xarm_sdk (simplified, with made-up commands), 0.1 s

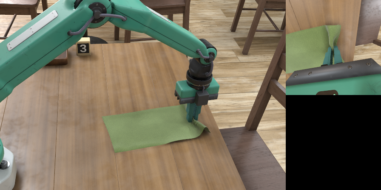R 560 165 14, 0 0 -100, 99 14 0, 7. Camera 263 -632 721, 14 78 -61, 99 -14 5
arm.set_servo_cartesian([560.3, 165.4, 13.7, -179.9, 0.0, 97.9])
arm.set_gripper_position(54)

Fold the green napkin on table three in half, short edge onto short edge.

arm.set_servo_cartesian([558.1, 164.5, 9.7, -179.6, -0.3, 97.9])
arm.set_gripper_position(30)
